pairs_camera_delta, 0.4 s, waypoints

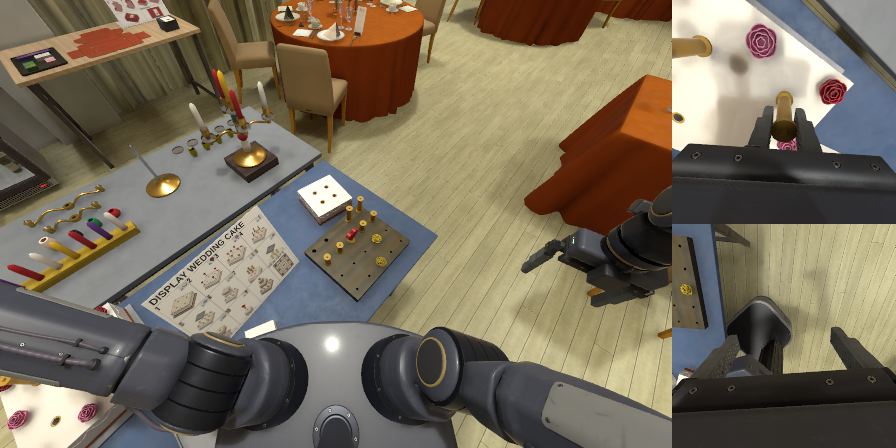R 431 112 465, 0 56 83, 84 46 -31, 110. L -699 295 644, 0 56 83, 21 -81 55, 24. Base. Head -1 56. Camera 829, 0 -56 -83

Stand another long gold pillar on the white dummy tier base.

R: position x=+0 y=+0 z=+0 | L: position x=+0 y=+8 z=+12 grip=-5 | base forward=+0 left=+0 turn_left=+0.0
